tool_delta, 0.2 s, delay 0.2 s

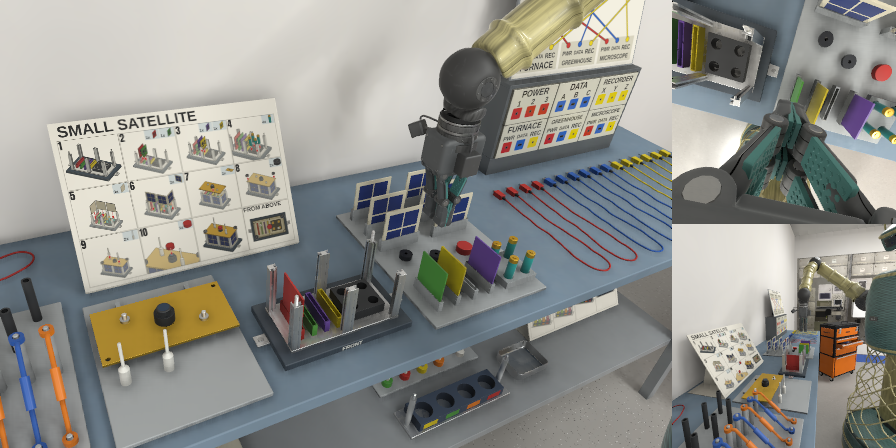R 218 505 777, 0 100 0, 88 0 47, 0. Camera 1518, 5 57 82, 100 -9 0

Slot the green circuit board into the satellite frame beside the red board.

R500503506500500500500
